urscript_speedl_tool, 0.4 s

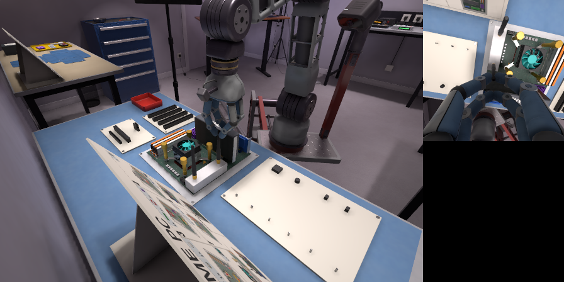R 28 295 464, 0 100 0, -83 0 56, 2, tips 19 -8 147, 18 9 147, -18 5 145, -18 -5 145. Base. Camera 439, 0 59 81, 100 1 0

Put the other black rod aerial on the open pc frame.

speedl(in_tool([0.017, -0.032, 0.002, 0.01, 0.01, 2.03]), a=5)
rq_move(255)
set_thumb([0.000, 0.000, 0.000])
set_index([0.000, 0.000, 0.000])
set_middle([0.000, 0.000, 0.000])
set_ring([0.000, 0.000, 0.000])
set_base([0.000, 0.000, 0.000])
